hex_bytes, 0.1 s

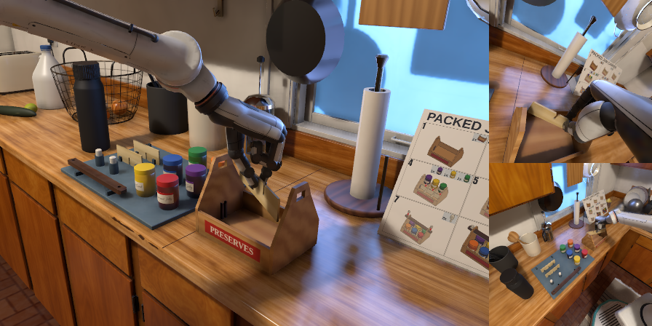R 35 352 763, 9 100 3, 97 -10 23, 0, tips 22 58 176, 24 76 178, 9 64 89, -15 61 79, -31 60 72. Base. Camera 495, 1 38 92, 100 -2 0

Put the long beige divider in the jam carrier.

8027FB867800800800FFF800800800800800800800800800800800800800800800800800800
